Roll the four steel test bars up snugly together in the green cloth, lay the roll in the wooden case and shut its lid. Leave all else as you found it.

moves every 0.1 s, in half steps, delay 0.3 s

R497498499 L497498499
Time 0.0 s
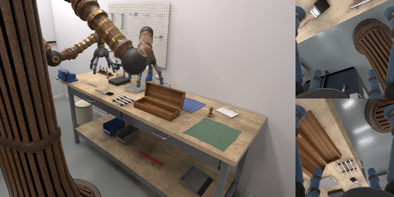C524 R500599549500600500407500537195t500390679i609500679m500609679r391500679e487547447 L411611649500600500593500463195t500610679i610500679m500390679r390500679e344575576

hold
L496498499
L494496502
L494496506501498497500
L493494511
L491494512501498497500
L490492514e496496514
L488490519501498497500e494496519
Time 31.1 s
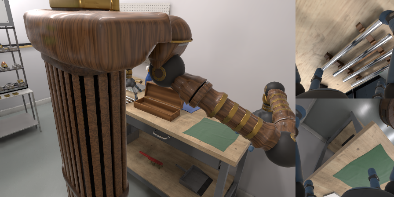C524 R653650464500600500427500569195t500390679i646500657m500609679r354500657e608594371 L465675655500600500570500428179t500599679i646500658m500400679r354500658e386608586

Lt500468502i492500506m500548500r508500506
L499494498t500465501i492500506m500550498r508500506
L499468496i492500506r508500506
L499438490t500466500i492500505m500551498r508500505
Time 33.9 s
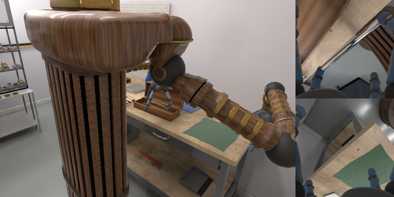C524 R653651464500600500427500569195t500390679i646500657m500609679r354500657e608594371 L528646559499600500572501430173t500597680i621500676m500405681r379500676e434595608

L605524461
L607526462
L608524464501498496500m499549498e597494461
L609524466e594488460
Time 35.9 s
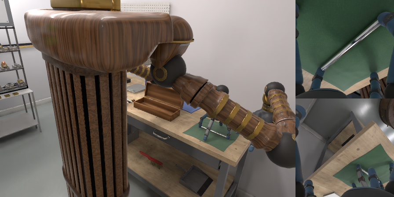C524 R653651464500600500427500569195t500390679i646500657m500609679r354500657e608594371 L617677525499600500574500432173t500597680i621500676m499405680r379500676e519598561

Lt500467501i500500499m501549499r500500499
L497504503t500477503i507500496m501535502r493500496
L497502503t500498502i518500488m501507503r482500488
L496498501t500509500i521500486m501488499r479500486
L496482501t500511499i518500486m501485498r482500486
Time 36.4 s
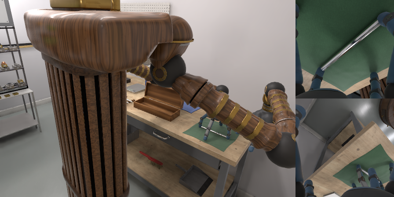C524 R653651464500600500427500569195t500390679i646500657m500609679r354500657e608594371 L617677525500600500574500432173t500597680i620500675m499404680r380500675e519599561

L494462502t500513498m500484497
L484442508t500506498m500493498e497480522
L466430512t500501500m500499500e486480537
L439430526m500502500e466490553
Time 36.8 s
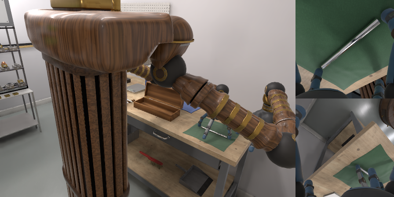C524 R653651464500600500427500569195t500390679i646500657m500609679r354500657e608594371 L617675525500600500574500432195t500607680i643500660m500393680r357500660e519598562

L417436536e447502561
L402444541499502503500t500499500m500501500e435508563
L396446543e431506563
L395446544e428504560
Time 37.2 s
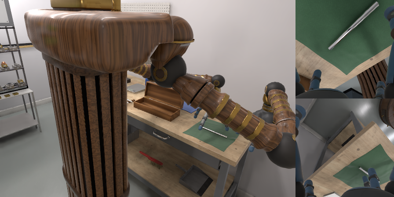C524 R653651464500600500427500569195t500390679i646500657m500609679r354500657e608594371 L607661529501600500574500432195t500611679i646500657m500390679r354500657e513596571

L392446543e428504553
L392446543e426502549
L393446544e427500545
L393446544e426498541
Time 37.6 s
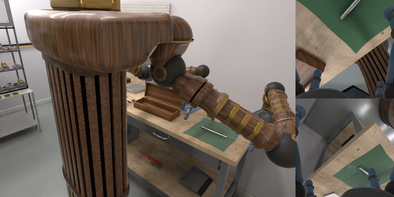C524 R653651464500600500427500569195t500390679i646500657m500609679r354500657e608594371 L585649538502600500573499432195t500610679i646500657m500390679r354500657e496598586

L393446544501502504500e424496538
L393448544e423496534
L393450544e419488535
L395456550e409454549
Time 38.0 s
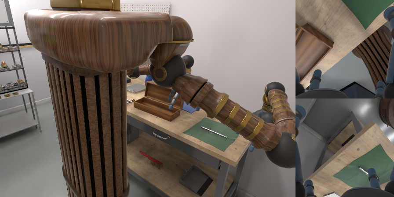C524 R653651464500600500427500569195t500390679i646500657m500609679r354500657e608594371 L562637547502600500573499431195t500610679i646500657m500390679r354500657e478599596

L397466558e391412564
L396480566e372384564
L396492573e364412542
L398496577497500503500e364462512
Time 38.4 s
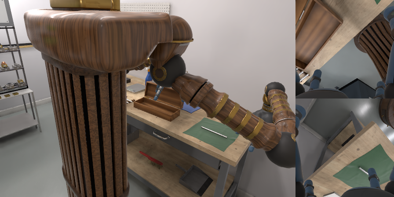C524 R653651464500600500427500569195t500390679i646500657m500609679r354500657e608594371 L540627558502600501572499431195t500610679i646500657m500390679r354500657e458595605

L398498577e366492492
L398498578e366498482
L398500577e372496473
L400500576501502502500e378494467
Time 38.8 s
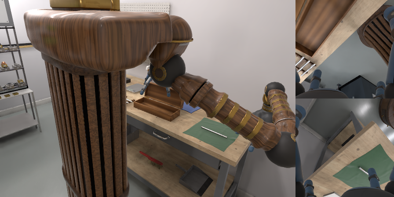C524 R653651464500600500427500569195t500390679i646500657m500609679r354500657e608594371 L518625573501600500572500431195t500610679i646500657m500390679r354500657e428578614

L401500575e387490462
L401498575e395488456
L401498575e400488453
L401500575e412490450
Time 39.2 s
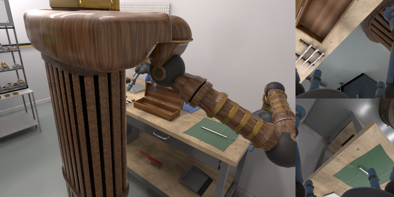C524 R653651464500600500427500569195t500390679i646500657m500609679r354500657e608594371 L496625590501600500571499430195t500610679i646500657m500390679r354500657e398578607

L405504574e422484453
L419518576e435454466
L434534577e455462476
L456556579e482500485
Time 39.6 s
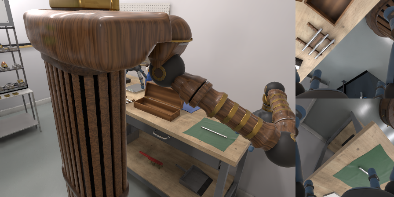C524 R653651464500600500427500569195t500390679i646500657m500609679r354500657e608594371 L474625607501600499571499430195t500610679i646500657m500390679r354500657e375576596

L475578579502500499500e504528494
L485588577e515536501
L487590577503502501500e524536507
L488586574e527534510
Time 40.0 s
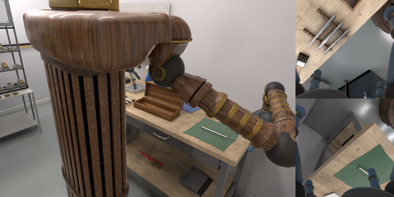C524 R653650464500600500427500569195t500390679i646500657m500609679r354500657e608594371 L462635625500600499571499430195t500610679i646500657m500390679r354500657e364571589

L490578567e527532510
L494558549e522526507
L496536531e517516507
L500518513e510508505
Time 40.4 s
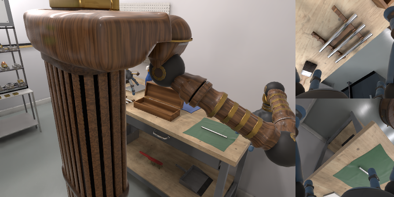C524 R653651464500600500427500569195t500390679i646500657m500609679r354500657e608594371 L458655642499600498570499429195t500610679i646500657m500390679r354500657e368578590

hold
hold
hold
hold
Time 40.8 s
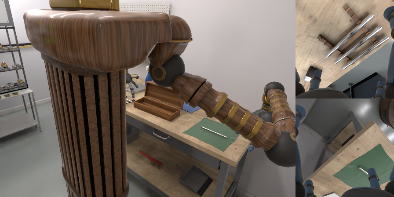C524 R653651464500600500427500569195t500390679i646500657m500609679r354500657e608594371 L457663648500600499570500429195t500610679i646500657m500390679r354500657e371582591

hold
hold
L502498499
hold
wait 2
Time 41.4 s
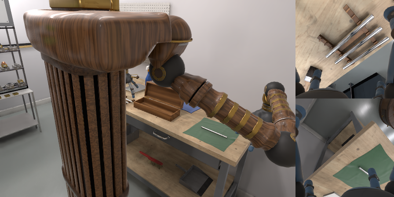C524 R653651464500600500427500569195t500390679i646500657m500609679r354500657e608594371 L458662648500600500570500429195t500610679i646500657m500390679r354500657e371582591

L499522496
L501544496
L502548495
L501540497
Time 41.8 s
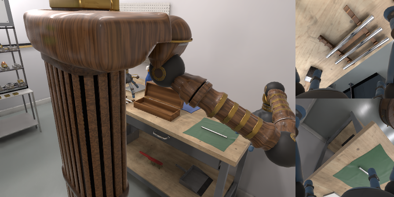C524 R653650464500600500427500569195t500390679i646500657m500609679r354500657e608594371 L458663649500600500570500429195t500610679i646500657m500390679r354500657e371582591

L499530496e506510500
L497518499
hold
hold
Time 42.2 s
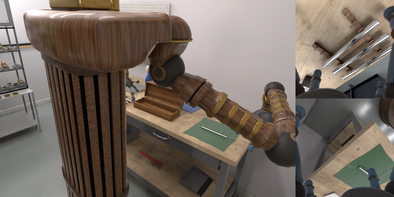C524 R653651464500600500427500569195t500390679i646500657m500609679r354500657e608594371 L459673648500600499570500429195t500610679i646500657m500390679r354500657e373588590

L499498498
hold
Lt500497500m500503500
Lt500492500m500509500
Lt500488500m500512500
Lt500493500m500504500
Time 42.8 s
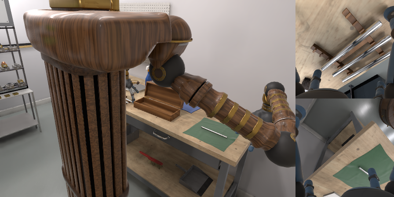C524 R653651464500600500427500569195t500390679i646500657m500609679r354500657e608594371 L458675648500600500570500429195t500610679i646500657m500390679r354500657e373588590

Lt500494502i497500503m500511503r502500502
Lt500483503i495500504m500528504r505500504
Lt500470503i492500506m500548501r507500506
Lt500467502i492500506m500550500r508500506
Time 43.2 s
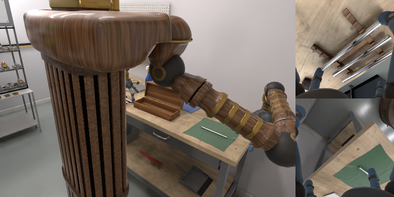C524 R653651464500600500427500569195t500390679i646500657m500609679r354500657e608594371 L458675648500600500570500429179t500599679i646500657m500400679r354500657e373588590

L499494498t500465501i492500506m500552498r508500506
L499464496t500466500i492500505m500550498r508500506
L499430492t500469501i492500505m500547499r508500505
L502410476t500471501i492500505m500544500r508500505e485462505
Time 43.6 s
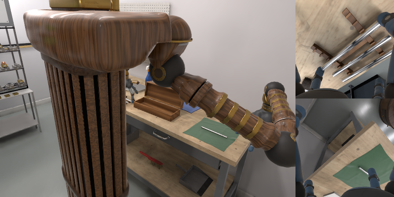C524 R653651464500600500427500569195t500390679i646500657m500609679r354500657e608594371 L458675648500600500570500429173t500597680i637500664m500404680r362500664e373588590

L505408456t500474501i493500504m500540500r508500505e482458504
L508406438t500476502i493500504m500537501r508500505e478462499
L511404422t500477502i494500504m500535501r508500504e480466497
L510404416t500479502i495500503m500532501r509500504e483462500
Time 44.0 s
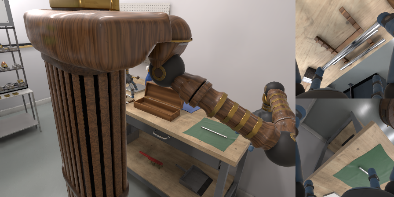C524 R653650464500600500427500569195t500390679i646500657m500609679r354500657e608594371 L459660644500600500570500429173t500597680i628500670m500404680r372500670e370583590

L512406415t500480502i494500503m500530502e486462503
L521414416497498499500t500474502i494500503m500536501e499470509
L532426417t500468502i496500502m500544500e516472520
L553450417t500465501m500548498
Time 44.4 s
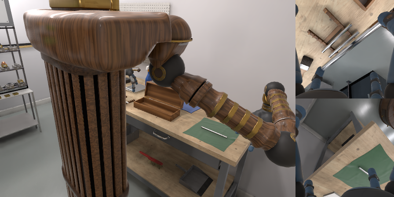C524 R653651464500600500427500569195t500390679i646500657m500609679r354500657e608594371 L461639628500600501570501429174t500598679i620500675m500405680r382500676e365575588

L575472418t500464501m500549498e565488551
L590488419e580460565
L596496417498500501500t500465501e594462568
L598498417t500467502m500547499e605490563
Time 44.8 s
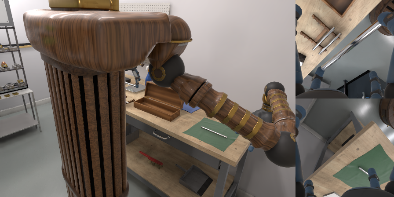C524 R653650464500600500427500569195t500390679i646500657m500609679r354500657e608594371 L470626610501600501571500430173t500598679i616500677m500405680r384500676e366569591

L598498417497500499500e617506556
L597496419t500469501m500544499
L597498419
L597498419499500498500t500470502m500543500e635512533
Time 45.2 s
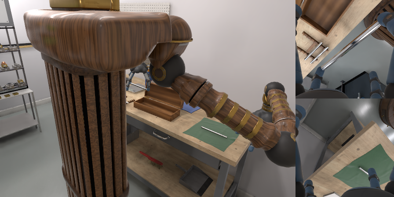C524 R653651464500600500427500569195t500390679i646500657m500609679r354500657e608594371 L492625593499600501571501430173t500597680i616500677m500405680r384500676e386564605

L592498423m500542500e630506524
L567498442e598506512
L540498463e561502506
L525496474
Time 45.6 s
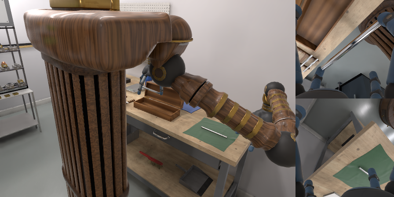C524 R653651464500600500427500569195t500390679i646500657m500609679r354500657e608594371 L514625575499600501572501430173t500597680i616500677m500405680r384500676e415566615

L524496477
L528498477e546534492
L530498477e548580481
L533502473e558618465
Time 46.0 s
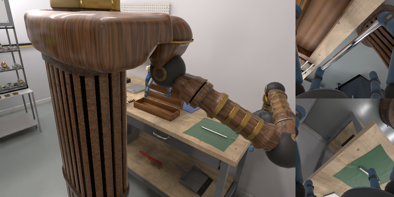C524 R653651464500600500427500569195t500390679i646500657m500609679r354500657e608594371 L523625567499600501572501430173t500597680i616500677m500405680r384500676e432566617

L538506470e569624454
L541506466500498500500e574604451
L542506468e569572456
L552514467e568544465
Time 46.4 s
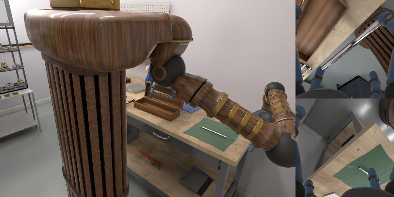C524 R653651464500600500427500569195t500390679i646500657m500609679r354500657e608594371 L531625561500600500572500430173t500597680i616500677m500405680r384500676e443581613

L574530459e583536460
L593542452e593532452
L600548452
L600552454501500497500
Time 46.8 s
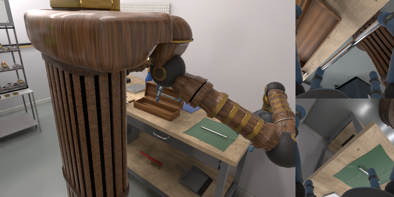C524 R653651464500600500427500569195t500390679i646500657m500609679r354500657e608594371 L543628554500600499573500431173t500597680i616500677m500405680r384500676e458598603

L600552454e581500460
L600552454e581494459
L601550456e579492455
L602550458e579492449
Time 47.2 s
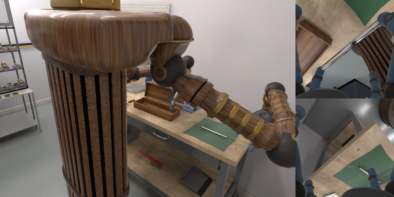C524 R653651464500600500427500569195t500390679i646500657m500609679r354500657e608594371 L566640543498600499573501431173t500597680i616500677m500405680r384500676e478603593

L602550458501498496500e578490445
L601552456
L599550456
L588550462
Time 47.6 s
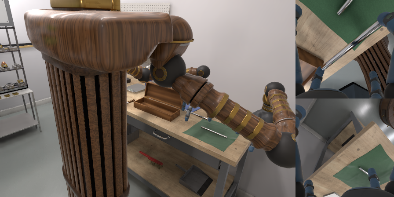C524 R653651464500600500427500569195t500390679i646500657m500609679r354500657e608594371 L589652534498600500573501431173t500597680i616500677m500405680r384500676e497602583

L566554470
L542554481
L518550491
L504540499
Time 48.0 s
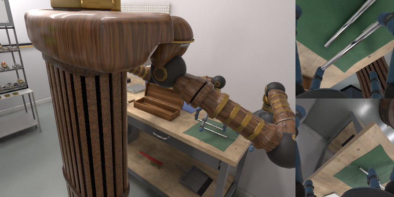C524 R653651464500600500427500569195t500390679i646500657m500609679r354500657e608594371 L610665524497600500573502432173t500597680i616500677m500405680r384500676e514600568

L499528503
L499516503
L499506503
L499502503
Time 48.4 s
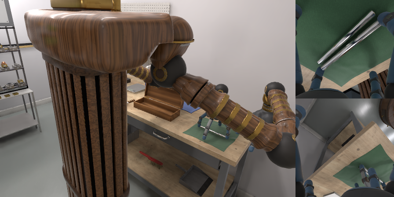C524 R653651464500600500427500569195t500390679i646500657m500609679r354500657e608594371 L614676522499600500573501432173t500597680i616500677m500405680r384500676e517603561

hold
hold
hold
hold
